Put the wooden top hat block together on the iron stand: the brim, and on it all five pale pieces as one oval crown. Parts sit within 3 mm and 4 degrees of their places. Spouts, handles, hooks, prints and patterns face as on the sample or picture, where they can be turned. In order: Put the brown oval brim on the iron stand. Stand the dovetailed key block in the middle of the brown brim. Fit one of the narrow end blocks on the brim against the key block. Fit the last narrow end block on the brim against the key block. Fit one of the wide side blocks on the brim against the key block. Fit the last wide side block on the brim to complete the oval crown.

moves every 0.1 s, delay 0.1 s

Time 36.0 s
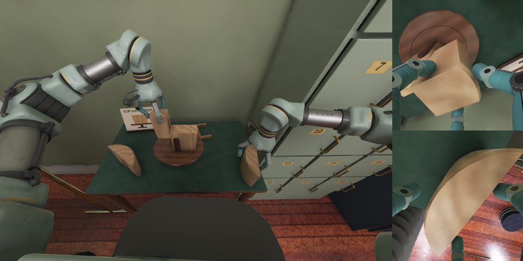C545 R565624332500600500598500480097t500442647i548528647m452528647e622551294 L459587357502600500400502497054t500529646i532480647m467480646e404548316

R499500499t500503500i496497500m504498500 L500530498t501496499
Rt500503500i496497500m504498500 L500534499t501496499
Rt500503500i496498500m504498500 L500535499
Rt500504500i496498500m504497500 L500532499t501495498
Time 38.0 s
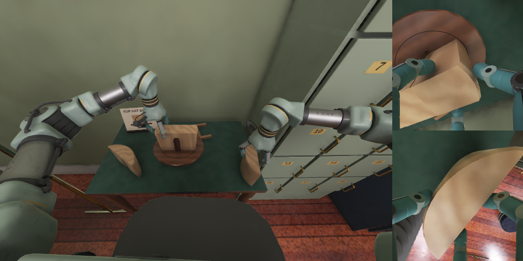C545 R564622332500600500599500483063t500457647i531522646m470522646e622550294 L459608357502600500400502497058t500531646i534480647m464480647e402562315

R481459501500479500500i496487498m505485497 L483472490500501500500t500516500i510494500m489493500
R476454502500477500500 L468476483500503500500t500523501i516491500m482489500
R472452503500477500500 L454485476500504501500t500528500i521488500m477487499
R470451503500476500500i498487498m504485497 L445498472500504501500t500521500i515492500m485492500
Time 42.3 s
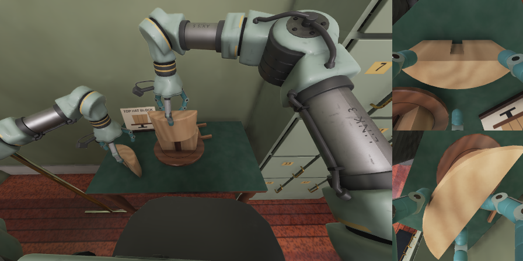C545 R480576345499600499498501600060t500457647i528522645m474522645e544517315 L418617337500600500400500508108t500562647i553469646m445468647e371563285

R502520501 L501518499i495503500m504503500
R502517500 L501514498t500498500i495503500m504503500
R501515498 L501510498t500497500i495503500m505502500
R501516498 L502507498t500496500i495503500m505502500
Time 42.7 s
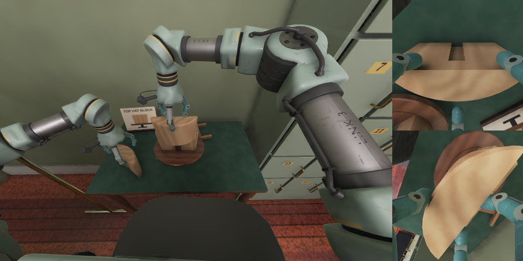C545 R480583346500600499499501600060t500457647i528522645m473522645e545521316 L418623337500600500400500509099t500560647i548472646m450472647e371566285

R501521498 Lt500496500i495503500m505502500
R502526499 Lt500496500i495503500m504503500
R502530499 L501499499t500496500i495503500m504503500
R502530500e500526507 Lt500497500i496503500m504503500
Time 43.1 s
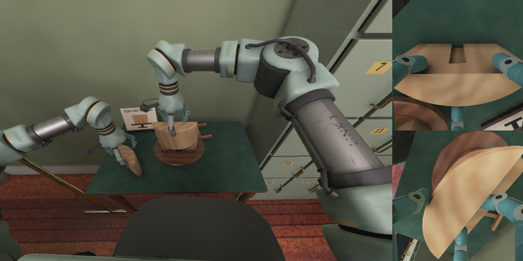C545 R480591346500600499499501600059t500457647i528522645m473522645e545525318 L419625337500600500400500509088t500555647i542476646m455474646e371567285

R501525502e498524506 Lt500497500i496503500m505502500
R501518506e496519504 Lt500496500i500499500m505502500
R501511510e493512502 Lt500495500m504502500
R501506512 Lt500495500m504503500
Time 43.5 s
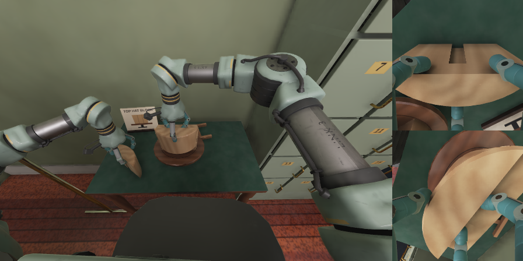C545 R480600347499600499499501600059t500456647i528521645m474521645e545532320 L419625337500600500400500509079t500551647i540477646m460477647e371567285

R502502510i495490498m506489497 Lt500495500m504503500
Lt500495500m500501500
Ri498493499m504491498 Lt500495500m500499500
Lt500495500
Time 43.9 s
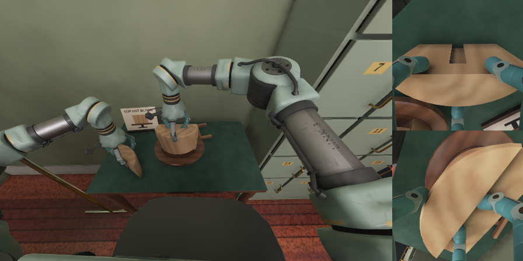C545 R480601350500600498499502600057t500453647i527518645m475518645e544534321 L419625337500600500400500509076t500546647i541476646m460477647e372567286

Lt500495500
Lt500497499i496502500m504503499
Lt500493498i489506499m511508498
Lt500488497i483510497m517511496
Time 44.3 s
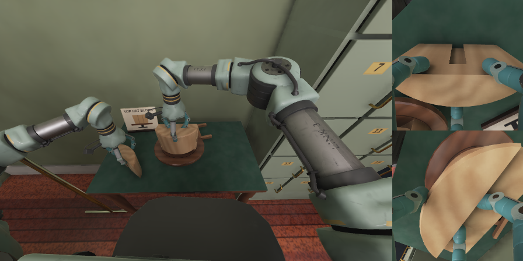C545 R480601350500600498499502600058t500453647i527518645m475518645e544534321 L419625337500600500400500508074t500543647i540477646m461477646e372567286

Rm502492498 L502499501t500487497i483509496m518511495
Lt500485497i484505497m521513495
Li487500498m521514495
R502499504 Lm519514495
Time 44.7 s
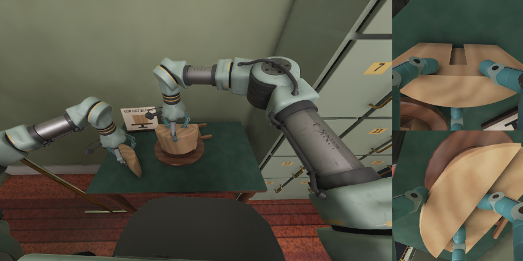C545 R480601350500600498499502600058t500453647i527518645m475518645e544534321 L419625337500600500400500508064t500538646i533485645m462477646e372567286

Ri498493499m502491498 Lt500490498i487498498
Li487498498m519515495
hold
R502500504503500500500t500511499i499497499m501496499 Li487497498m519515495
R501500505505500500500t500501500i500501500m500501500
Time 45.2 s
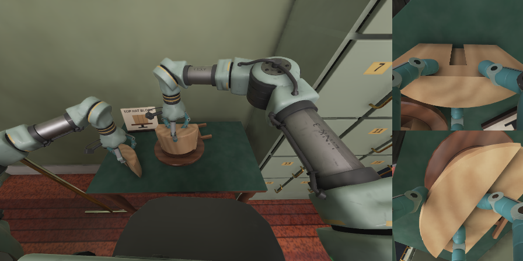C545 R480601350499600498499502600058t500452647i527517645m474517645e544535321 L419625338500600500400500509063t500537646i532484645m461477647e372567286

R502500504508500500500t500499500i501501500m499501500 L501496500i487496498
R502501502512500500500i502502500m498502500 L502490500
R502502499516500500500t500503500 L504482501
R501503496518500501500 L507471503t500490497i489506496m523512494
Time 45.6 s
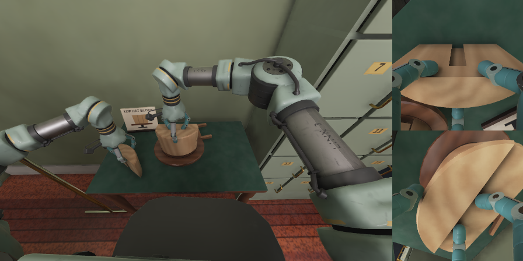C545 R480602351500600504499496600064t500446647i527518645m474518645e545534321 L419624337500600500400500509063t500537646i531482646m459477647e372567286

R501503494519500501500t500507500 L512460505
R501503492518500501500t500508499 L517449507
R501503490514500501500t500509499i501500500 L522442510500498499500
R502501489509500500500t500509499 L526436512500495499500i489500498m521515495
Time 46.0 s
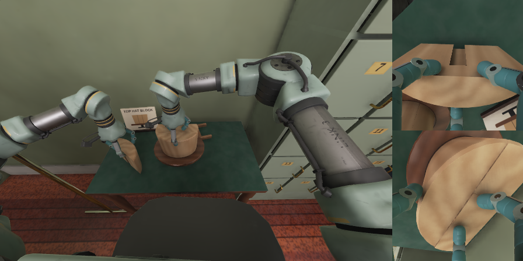C545 R480603350499597524499476597066t500446647i528519645m472519645e548532320 L422614339500600500400500509061t500536645i531487645m461476647e373563289

R502498488504500500500t500508500 L529434514500491500500
R502492486500500500500 L531433515501488500500
R509489484497500500500 L533434516501486500500
R521486482495500500500 L536435516501485500500i489498498
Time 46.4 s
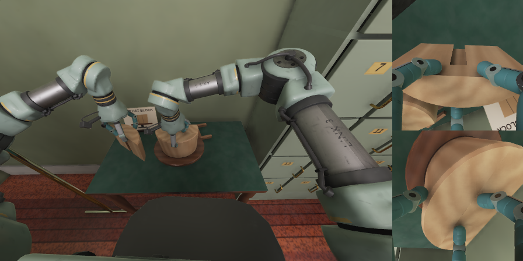C545 R480603346499595530499470595061t500452647i529519645m472519645e549530320 L430595343500600500400500501061t500535645i530487645m460476647e380553297

R537487480493500500500t500499500i504501500m496501500 L540439518501484500500e539460530
R551486479492500500500t500499500i507503501m492503501 L546445521501484500500e545460530
R559485478491500500500t500501500m492503501 L552454525501484500500i488498497m520515494e550461529
R562484477490500500500t500503500i505502501m494502501 L557465528501484500500e556468530
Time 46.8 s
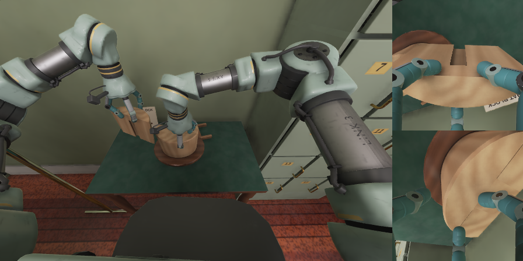C545 R489599341499597524499476597064t500454647i532520645m469520645e559527319 L442576349500600501401500483061t500535645i530486645m460476647e391540307

R563484476490500499500 L560476530501484500500e561477530
R563484476490500499500t500501500 L563486531501484500500
R560485477490500499500m499500500 L561496531501484500500
R557485478490500499500 L558502529501484500500
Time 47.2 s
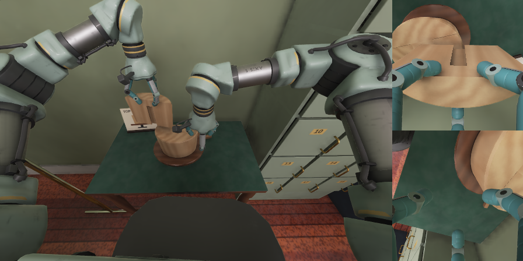C545 R508595333499599514499486599069t500457647i537522646m464522646e577524315 L460567359500600501406500466061t500535645i529486645m459477647e409531316

R549487481490500499500 L549509523501485500500
R541490483491500499500 L536515516501487500500i489497498
R528492488 L522515509501490500500
R516495492
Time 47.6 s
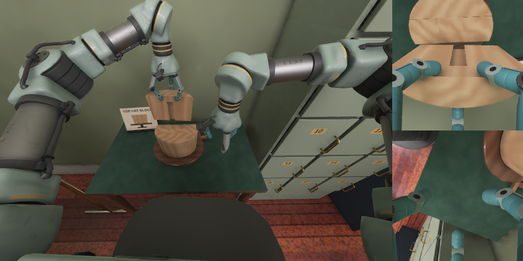C545 R525591327500600503499497600070t500457647i537522646m463522646e592522309 L476569368500600501413500451061t500535645i529486645m459477647e426532322

R506497496498500500500
Li491503497m523513494
hold
hold
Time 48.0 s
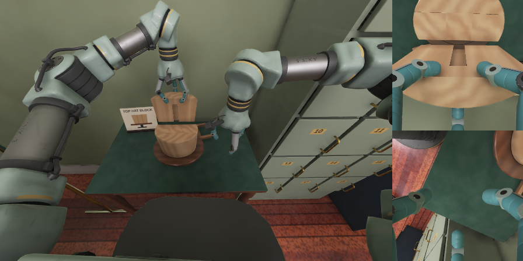C545 R529590325500600500499500600070t500457647i537522646m463522646e597522307 L479572369500600501416500446061t500535645i529485645m459477647e429534323

hold
hold
R499499499 Li489499497m520514495
R498499499 L498497497
hold
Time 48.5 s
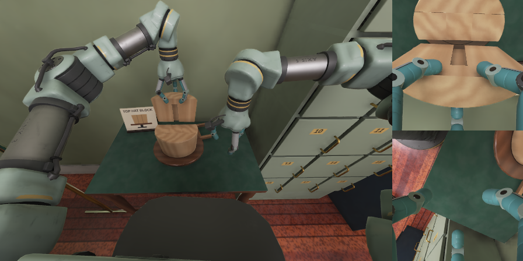C545 R529590325500600500499500600070t500457647i537522646m463522646e596522307 L479573369500600501416500446060t500535645i530487645m460476647e429534323

hold
hold
hold
L500507496501500498500i489498498m520515495
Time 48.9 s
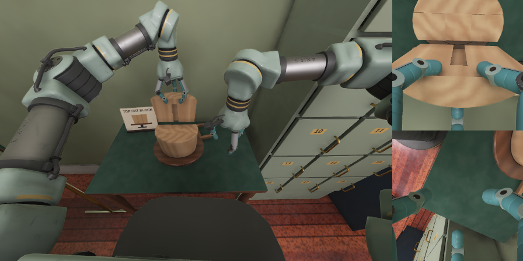C545 R529590325500600500499500600070t500457647i537522646m463522646e596522307 L479573369500600501416500446060t500535645i530487645m460476647e428534323

L500516494
L499523493500501498500
L499523495
L500520496
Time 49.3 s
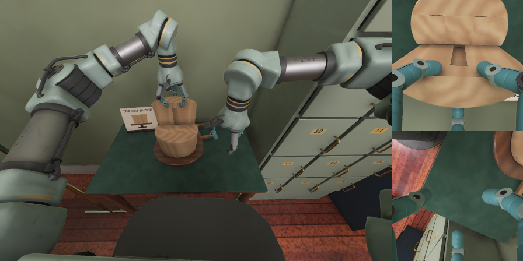C545 R529590326500600500499500600070t500457647i537522646m463522646e596522307 L478578368501600502415502447060t500535645i529486645m459477647e426539324

L500516497
L500514497
L500515497
L500521498
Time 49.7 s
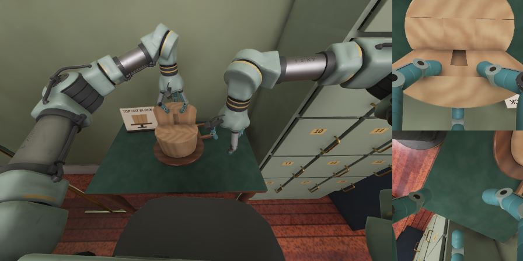C545 R529590325500600500499500600070t500457647i537522646m463522646e596522307 L478584367502600501415502447060t500535645i529486645m459477647e425544324

L500527498
L500531498i489498497
L500531497
L500525493
